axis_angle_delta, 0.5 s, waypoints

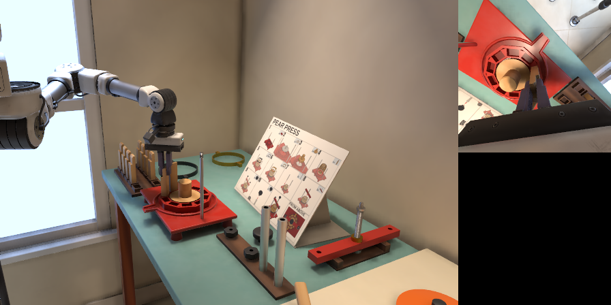R 627 9 901, 1 1 -100, -79 61 0, 10. Base. Camera 228 -1065 1349, 48 82 -32, 87 -50 2

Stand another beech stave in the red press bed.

position: 0.0 0.0 -0.3; rotation: -0.75 0.60 0.27 0.1; gripper: 2.6
base: 0.0 0.0 0.0
